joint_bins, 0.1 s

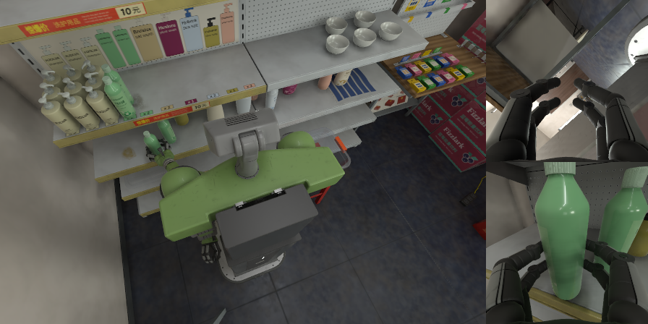R joints -64 21 17 66 -48 -58 168, 531 334 827, 92 34 -18, 34 -94 0, 52, tips 18 -37 146, 18 31 146, -18 31 146, -18 -37 146. L joints 1 -19 11 41 112 146 -108, -67 235 452, -97 14 -19, 4 -71 -71, 20, tips 18 18 146, 18 -18 147, -18 -18 147, -18 18 147. Torso joints 519. Base. Camera -239 112 1863, 45 -16 -88, -34 -94 0

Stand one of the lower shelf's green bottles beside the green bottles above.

124 120 134 137 139 121 121 75 128 128 128 128 128 128 128 128 128 128 128 128 128 128 128 128 128 128 128 39 128 128 128 128 128 128 128 128 128 128 128 128 128 128 128 128
